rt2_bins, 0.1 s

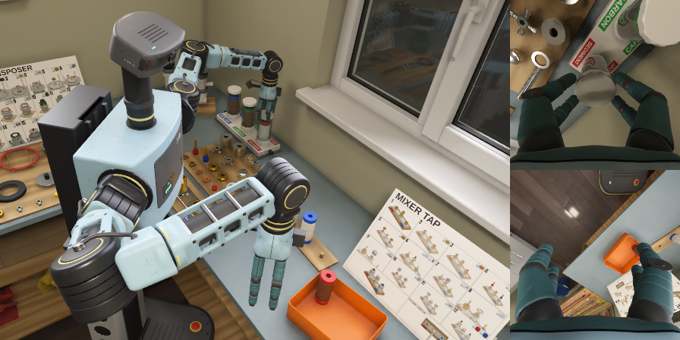R 401 -266 402, 0 0 -100, 0 100 0, 112, tips 19 -66 131, 19 66 131, -19 66 131, -19 -66 131. L 272 680 172, 0 0 -100, 10 99 0, 50, tips 20 33 130, 19 -33 131, -19 -32 131, -19 33 131. Base. Camera 412 -782 1061, -9 77 -63, 98 17 8

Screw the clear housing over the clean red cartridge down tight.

0 128 128 128 128 128 128 0 128 128 128 128 128 128 128 128 128 128 128 128 127 129 136 128 128 128 98 127 128 128 128 129 128 128 128 128 128 128 128 128 128 128
